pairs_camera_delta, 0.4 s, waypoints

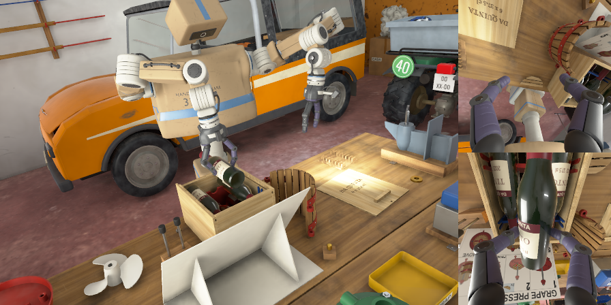R -20 47 1033, 24 88 40, 84 -40 38, 49, tips 0 -32 145, 0 34 146. L 291 -94 1155, -4 95 31, -56 23 -79, 86, tips 0 51 146, 0 -51 146. Base. Camera 730, -14 -90 -42

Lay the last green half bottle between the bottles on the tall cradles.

R: position x=+10 y=+54 z=+24 rotation rx=-1.9 ry=-0.9 rz=-0.4 grip=-15 thumb thumb_x=+0 thumb_y=+35 thumb_z=-14 index index_x=+0 index_y=-49 index_z=-23 | L: position x=-1 y=+0 z=+0 grip=-1 thumb thumb_x=+0 thumb_y=+0 thumb_z=+0 index index_x=+0 index_y=+0 index_z=+1 | base forward=+0 left=+0 turn_left=+0.0
